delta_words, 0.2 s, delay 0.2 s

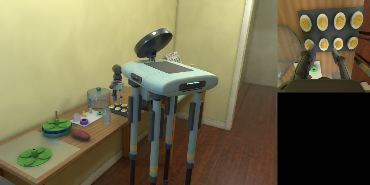R -150 656 1698, 0 100 0, 81 0 -59, 49. Base. Camera 755, 1 33 94, 100 -3 0

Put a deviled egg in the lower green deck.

R right 1 down 52 tipaway 0 B500500500
